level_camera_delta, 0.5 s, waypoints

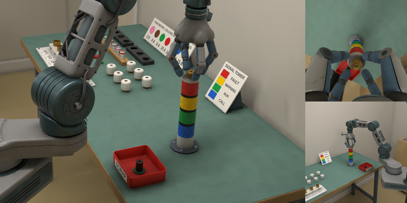R 137 594 1329, 0 100 0, 30 0 -95, 48, tips 0 -34 157, 33 0 157, 0 33 157, -33 0 157. Base. Camera 852, 2 47 88, 100 -5 0

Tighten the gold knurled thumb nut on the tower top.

R483451489500500500551t500474501i526500500m500527500r473500500 B500500500
